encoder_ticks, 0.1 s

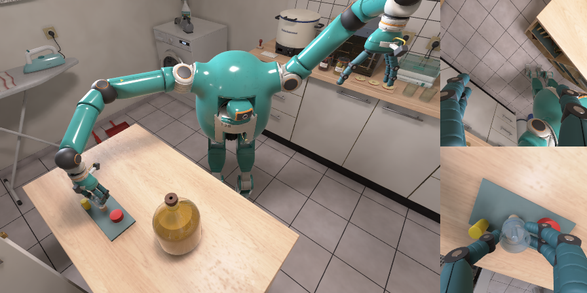R joints 74 86 -77 68 105 -75 -80, 472 -566 887, -1 2 -100, 23 97 2, 32, tips 0 -25 145, 12 24 146, -12 25 146. L joints 7 146 24 75 -36 111 -77, 348 368 1325, 0 0 -100, 0 -100 0, 126, tips 0 75 145, 12 -74 147, -12 -74 147. Torso joints 467. Base. Camera 985 -88 1668, -72 1 -70, 2 100 0
2888,3031,1169,2820,3240,1199,1136,32,0,-25,145,12,24,146,-12,25,146,2130,3711,2321,2897,1639,3307,1170,126,0,75,145,12,-74,147,-12,-74,147,467,0,0,2048

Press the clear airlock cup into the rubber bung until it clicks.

2912,3045,1182,2827,3236,1161,1141,17,0,2,133,12,3,139,-12,2,138,2129,3710,2321,2897,1639,3306,1170,126,0,75,145,12,-74,147,-12,-74,147,467,0,0,2048
